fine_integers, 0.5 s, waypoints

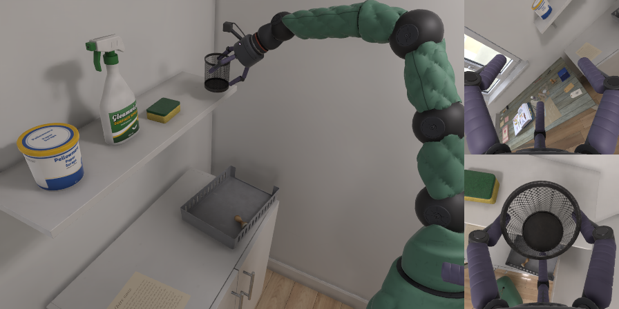R 367 -805 581, 60 -44 -67, -15 -88 45, 91. L 420 69 709, 61 -73 -30, -79 -55 -28, 102. Camera 666 166 987, -28 -76 -58, -95 31 6
36696,-80525,58074,24941,170,8896,9132,42047,6918,70894,19114,-12655,16097,10200

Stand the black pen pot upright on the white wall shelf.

41555,-85353,55439,25443,-1697,9098,6992,42086,6871,70885,19108,-12650,16107,10200
